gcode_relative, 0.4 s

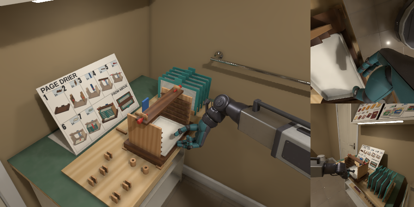R 716 -81 59, 68 68 -28, -31 -8 -95, 32, tips 15 24 122, 23 71 123, 6 71 123, -8 32 78, -18 32 71. Base. Camera 351 481 695, 54 -61 -57, -74 -67 2

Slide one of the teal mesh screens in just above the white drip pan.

G91 G1 X-17.3 Y-44.5 Z20.9 A-14.1 B-2.4 C3.3 S20.1
M100 (thumb) 0.9 5.5 -1.5
M100 (index) 0.1 -3.9 -1.0
M100 (middle) 0.1 -3.4 -0.7
M100 (ring) 0.0 -0.3 -2.3
M100 (little) 1.0 -0.7 -1.0
